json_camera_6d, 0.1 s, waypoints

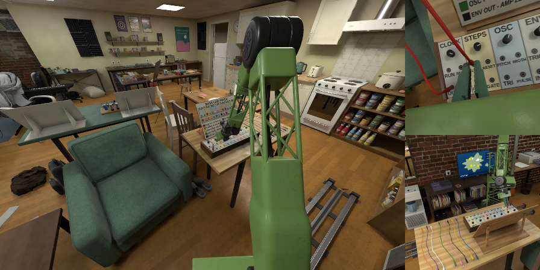R 111 40 1008, -30 40 87, 85 -30 43, 9. Base. Head -2 35. Camera 1493, 0 -82 -57
{"arm": {"position": [0.111, 0.040, 1.008], "rotation": [-0.435, -0.866, 0.245, 0.848, -0.303, 0.434], "gripper": 0.009}, "base": [0.000, 0.000, 0.000], "head": [-0.033, 0.606]}

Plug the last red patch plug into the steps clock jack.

{"arm": {"position": [0.111, 0.040, 1.008], "rotation": [-0.435, -0.866, 0.246, 0.848, -0.303, 0.434], "gripper": 0.001}, "base": [0.000, 0.000, 0.000], "head": [-0.035, 0.606]}
